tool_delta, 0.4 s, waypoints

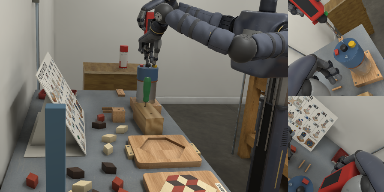R 33 134 1539, 0 100 0, -98 0 -21, 35, tips 16 21 124, 22 71 125, 4 71 126, -12 71 122, -28 67 109. L 49 251 1377, 0 100 0, 40 0 -91, 29, tips 15 -25 125, 24 -69 126, 6 -69 126, -10 -40 66, -21 -39 60. Base. Camera 509, 2 28 96, 100 -7 0

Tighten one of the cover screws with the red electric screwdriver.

R500500502500500500485t501540484i498476492m500486495r500495498l500500500 L500500500500500500501t500500500i500500500r500500499l500500500 B500500500
